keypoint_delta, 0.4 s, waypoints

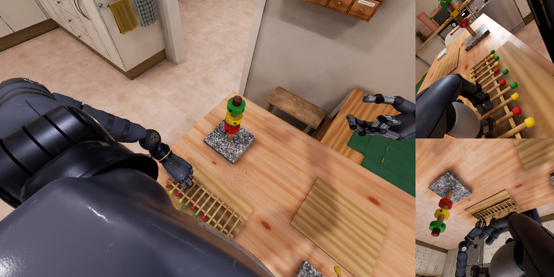R 378 346 289, -93 0 36, -11 95 -29, 42, tips 15 18 125, 24 76 126, 7 75 125, -9 40 66, -21 39 59. L -96 699 213, 15 98 -12, -76 19 62, 12, tips 15 -34 125, 24 -61 125, 6 -60 125, -10 -40 66, -22 -39 60. Base. Head 38 59. Camera 762, 0 86 51, 100 0 0

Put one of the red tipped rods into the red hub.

R500500500t500499499i500501500r500500500l500500500 L499534500500499497493501502t500499499i500500500m500500500r500500500l500500500 B500500500
